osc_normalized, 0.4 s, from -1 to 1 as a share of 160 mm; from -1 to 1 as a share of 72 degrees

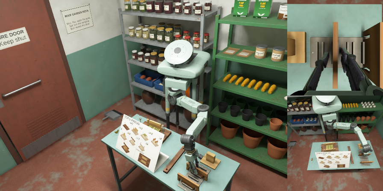R 782 378 864, 6 29 -96, 98 -22 0, 36. Base. Camera 1753 653 2105, -71 -46 -53, -49 86 -10

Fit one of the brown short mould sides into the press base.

[-0.002, -0.003, -0.004, 0.000, 0.000, 0.000, 1.00, 0.000, 0.000, 0.000]
